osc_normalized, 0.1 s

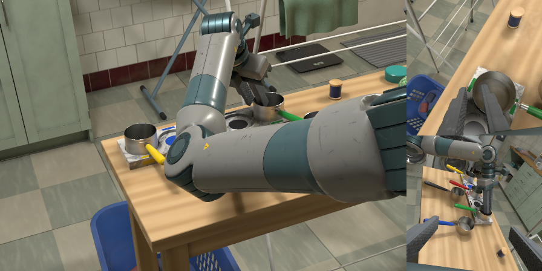R 548 -143 251, 45 74 -51, 89 -35 28, 128. L 790 92 46, 30 -43 -85, -82 -57 0, 26. Camera -361 642 737, 80 -29 -52, -37 -93 -6

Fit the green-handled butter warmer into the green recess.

[0.000, 0.000, 0.000, 0.000, 0.000, 0.000, -1.00, 0.001, -0.001, 0.007, 0.000, 0.000, 0.000, 0.59]
